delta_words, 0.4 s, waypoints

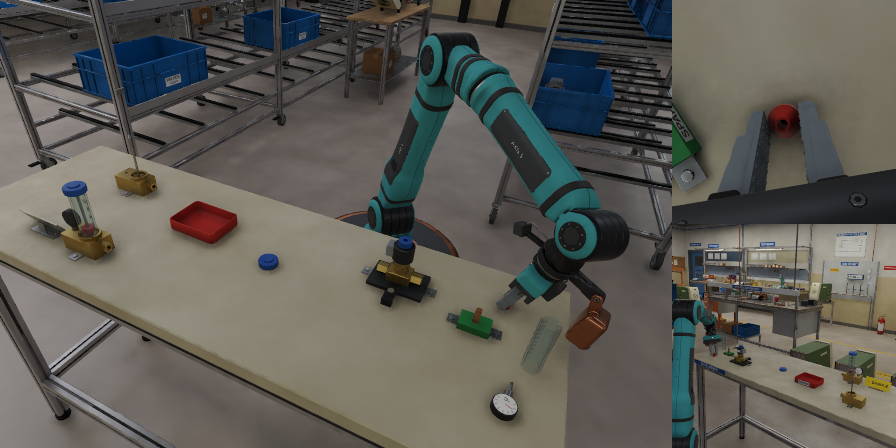R 376 601 622, -26 93 27, 71 0 70, 23. Base. Camera 620, 3 57 82, 100 -5 0

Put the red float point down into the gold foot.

R left 1 up 8 tipnear 5 tipright 6 close 6 B500500500
